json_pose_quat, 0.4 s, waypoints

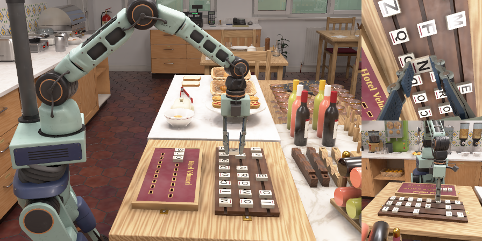R 599 -78 72, 0 0 -100, 96 -30 0, 35. Base. Camera 131 -1329 629, 21 92 -33, 97 -22 -1
{"arm": {"position": [0.599, -0.078, 0.072], "rotation": [0.001, 0.805, 0.594, -0.002], "gripper": 0.035}, "base": [0.000, 0.000, 0.000]}

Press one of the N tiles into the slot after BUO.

{"arm": {"position": [0.441, -0.050, 0.074], "rotation": [0.001, 0.807, 0.590, -0.002], "gripper": 0.026}}
